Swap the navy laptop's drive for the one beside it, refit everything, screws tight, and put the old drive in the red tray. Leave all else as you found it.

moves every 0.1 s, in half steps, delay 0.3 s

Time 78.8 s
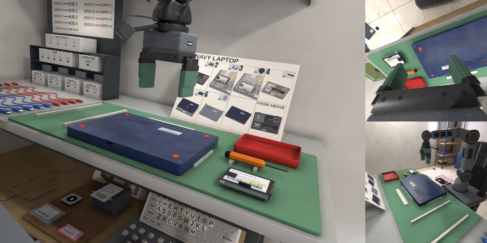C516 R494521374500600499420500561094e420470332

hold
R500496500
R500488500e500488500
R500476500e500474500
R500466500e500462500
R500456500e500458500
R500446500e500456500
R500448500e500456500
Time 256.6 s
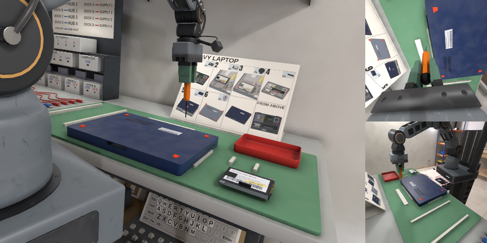C516 R512522433511599495450501413018e473446362

R575502417493500488500
R575502417494500490500
R575502417494498490500
R575502417493498488500
R575502417493498488500
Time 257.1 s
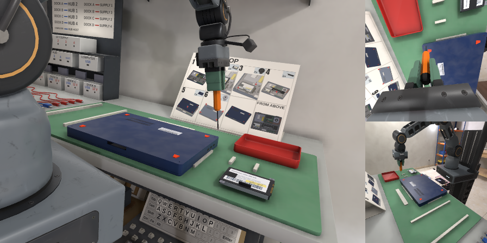C516 R531523411521597489451501413018e477440352

R576504419493498488500
R575512421493498488500
R572522428493500488500
R554542449494500490500
R535558472495500491500
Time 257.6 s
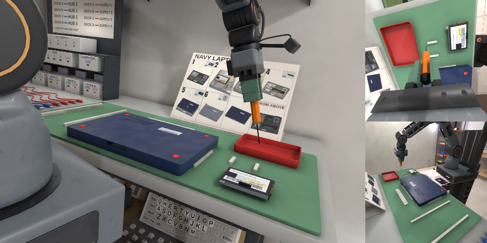C516 R549524391530594485453501412018e481438345

R517556490
R508542498498500497500
R502522499
hold
hold
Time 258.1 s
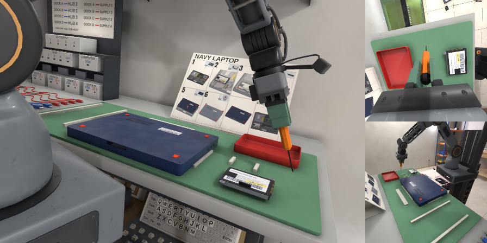C516 R561536379537591481453500412018e489442345

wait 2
R500502500
R500504500
R500504500
R500504500
R500504500
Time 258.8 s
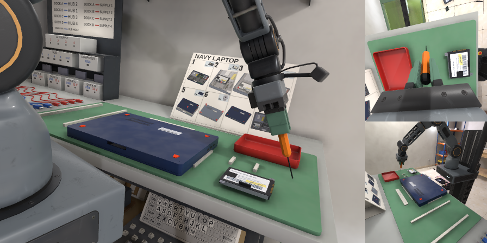C516 R561538379538591481453500412018e489443346

R500500500
hold
hold
hold
hold
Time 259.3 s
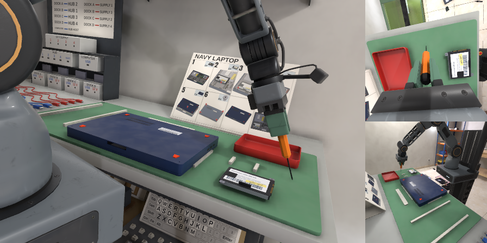C516 R561538379538590480453500412018e489443346

hold
R500500500500500500509
hold
R497502502501498502500
R491504505503498505500
R486508508504500507500
R481512511505500509509
R477516513504500511500
R475518512504500511500
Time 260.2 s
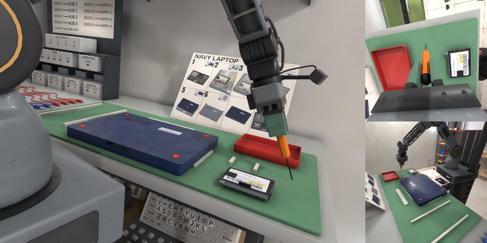C516 R560539380536592482454500411019e489443346

R475518512506500510500
R473520513507500512500
R476522514507500512500
R477522513507500512500
R478524510507500512500
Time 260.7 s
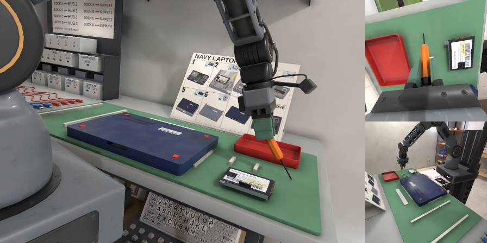C516 R553544383526595486454500411019e489444347

R478524510507500512500
R480526509505500513500
R481526511507500512500
R483526510507500512500
R484528509507500512500
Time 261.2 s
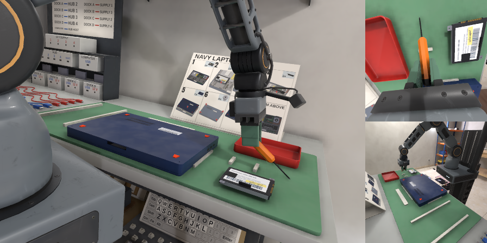C516 R548549386517598491454500411019e490445348

R486528508507500512500
R485528506506500510500
R489524504506500510500
R491520505505500509500
R495516503504500507500
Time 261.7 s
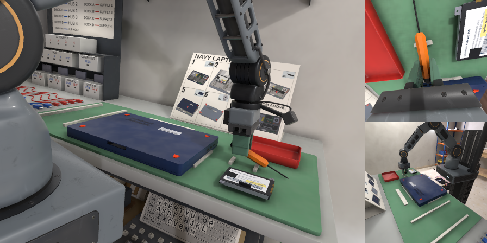C516 R543557389506600497454500411019e493449350

R495512503
R497506502501500502500
hold
R500502500
hold
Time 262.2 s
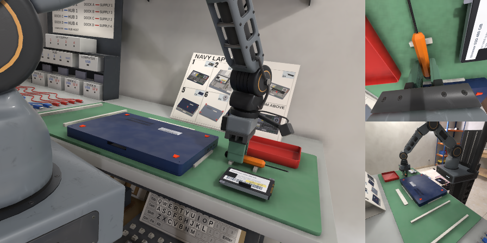C516 R542561390501600500454501411019e495451351

R500502500501500502516
hold
hold
hold
hold
hold
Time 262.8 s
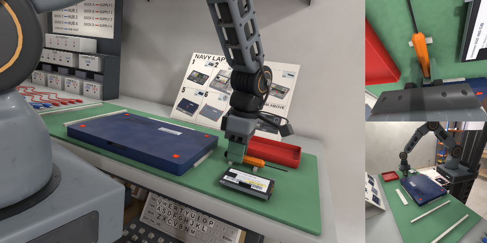C516 R542561390500600501454501411019e495451351

hold
hold
R500482500
R500462500
R499444498
R499436498
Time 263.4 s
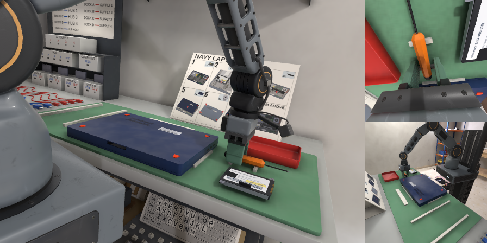C516 R542561390500600501454500411035e495451351

R500438500
R500448500
R500470500
hold
hold
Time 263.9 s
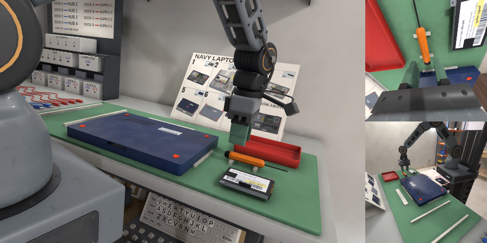C516 R541546389500600501454501411035e489443346

R500500500
B499500500
B492500500
R500500500 B480500500
B465500500
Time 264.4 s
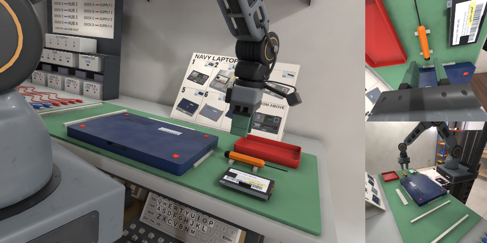C516 R541543389500600501454500411035e489443346

B453500500
B444500500
B440500500
B439500501
B442500501
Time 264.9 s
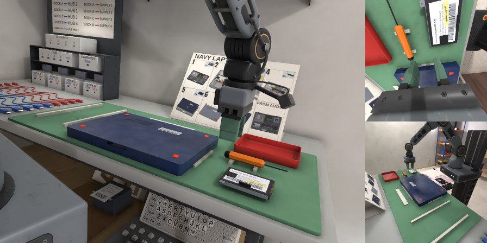C516 R530544374500600500454500411035e477443331

B449500500
B460500500
B474500500
hold
hold
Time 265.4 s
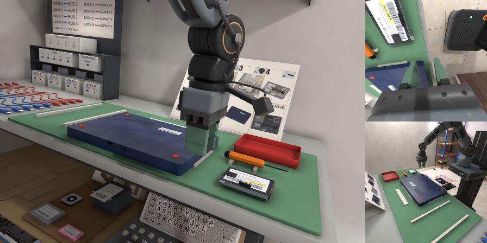C516 R512543352500600501454501411035e460443309

hold
R482498517515500485482 B499500500
R460494536529500470500
R442490548536498466500
R437492556539496467500
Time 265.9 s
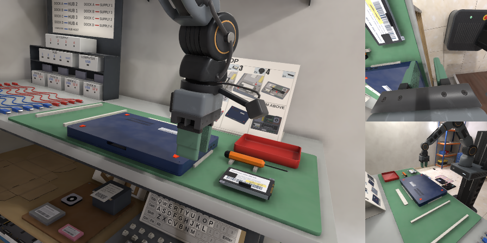C516 R509544352504600504454505411035e456442306

R433496556541494470500
R429498553542492472500
R436502545539492476500
R442508539538492481500
R439512539537492484500
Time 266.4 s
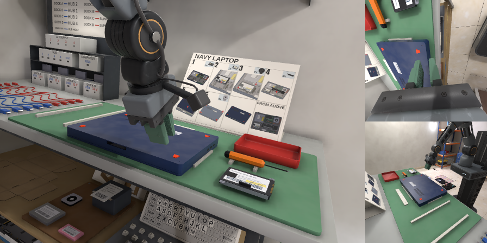C516 R493542366531587538465548419017e443434304

R434520537542492486500
R428524535547490485500
R428526535550490486500
R438528532550494488500
R460532527550502491500
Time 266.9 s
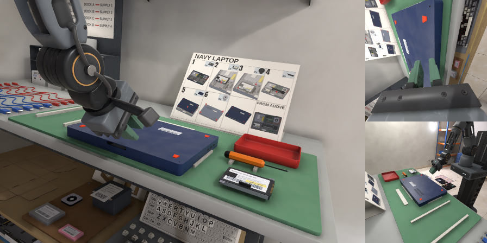C516 R476546375539562569480578441017e440437312

R484536520544508492500
R500536516529508495500
R504528511515504498500
R506514506
R503506501
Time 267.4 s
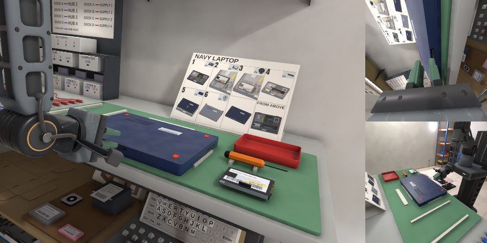C516 R467554382545528585488596475017e441456332

hold
hold
hold
R503498505
R505498509
R505500509
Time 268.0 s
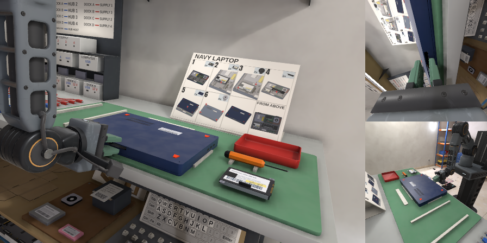C516 R468556383545526585487597477017e442459334

R504500507
R504500507
R505500509
R505500509
R500500500
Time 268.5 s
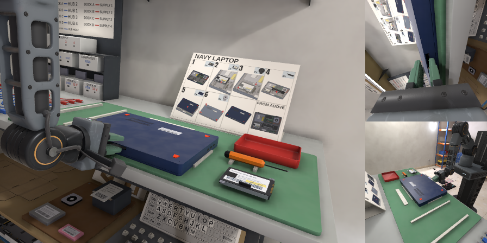C516 R469556385545526585488597477017e442459334

hold
hold
hold
hold
hold
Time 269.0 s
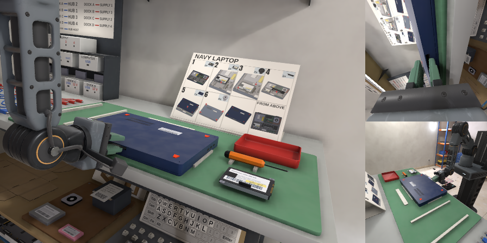C516 R469556385545526585487597477017e442459334

hold
R500498500
R501496502
R501496502
R501494502
R501494502
R501496502
R500500500
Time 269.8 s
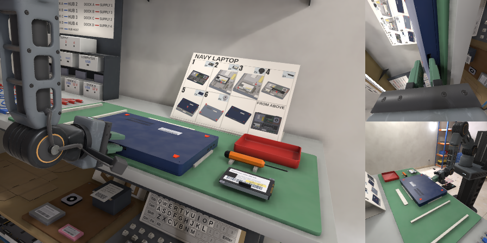C516 R469555385545526585488597477017e442458333

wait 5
R501498502
R501496502
R501494502
R501494502
R502492503
